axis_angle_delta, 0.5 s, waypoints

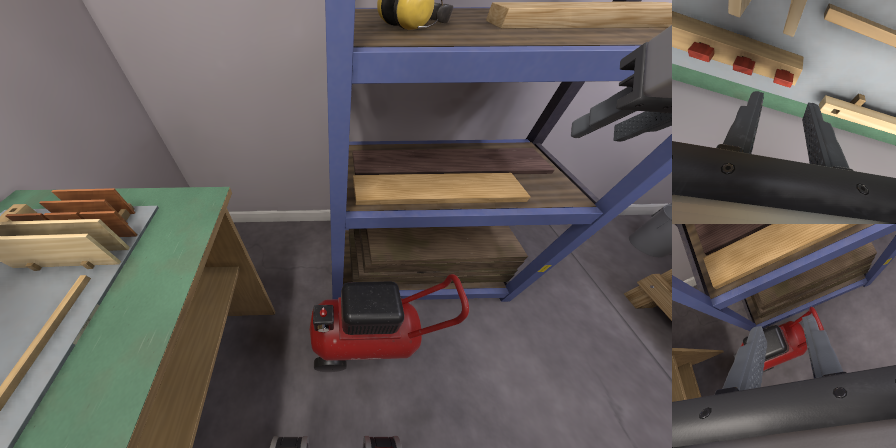R 390 -312 319, 61 -11 -79, -17 -98 0, 36. L 375 730 128, -1 38 -92, -99 -12 -4, 39. Base. Head 0 49. Camera 118 0 460, 66 0 -75, 0 -100 0

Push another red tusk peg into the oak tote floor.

right position: 0.0 0.0 0.0
left position: 0.0 2.2 -1.2; rotation: 0.43 0.46 -0.77 6.1
base: 0.0 0.0 0.0
